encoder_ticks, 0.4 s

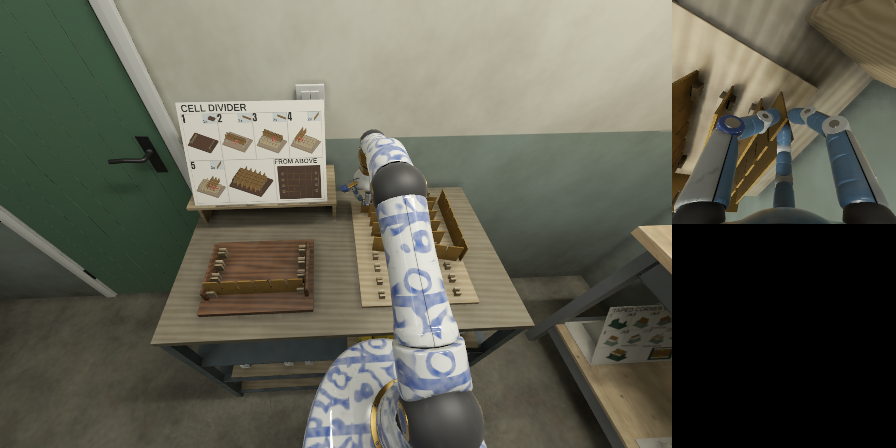R joints -5 58 -9 58 9 57 -3, 710 10 80, 15 -1 -99, 99 0 15, 12, tips 0 -14 146, 12 7 146, -12 7 146. Torso joints 539. Base. Head -3 49. Camera 18 147 741, 66 -3 -75, -5 -100 0
1987,2702,1944,2703,2146,2695,2011,12,0,-14,146,12,7,146,-12,7,146,539,0,0,2048,2015,2602

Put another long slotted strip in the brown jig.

1987,2702,1944,2702,2146,2695,2011,3,0,-12,147,10,5,147,-7,3,147,539,0,0,2048,2014,2602
